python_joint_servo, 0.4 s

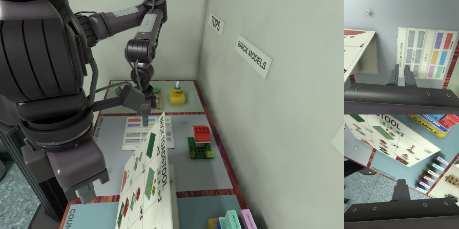R joints 144 25 -134 90 -76 47 75, 515 -200 361, 0 -1 -100, 91 -42 0, 0. L joints 114 59 -120 135 -75 2 14, 338 218 140, 1 0 -100, -51 86 0, 13. Torso joints 717. Base. Camera 699 -300 642, -34 73 -59, 89 45 4
right.servo_j([2.511, 0.442, -2.345, 1.567, -1.333, 0.814, 1.316])
right.gripper.move(0.000)
left.servo_j([1.987, 1.024, -2.092, 2.357, -1.311, 0.027, 0.245])
left.gripper.move(0.013)
torso.move(0.717)
base.move(0.000, 0.000, 0.000)

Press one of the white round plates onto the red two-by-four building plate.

right.servo_j([2.511, 0.443, -2.344, 1.569, -1.332, 0.813, 1.318])
right.gripper.move(0.001)
left.servo_j([1.879, 0.606, -1.986, 2.400, -1.232, -0.006, 0.712])
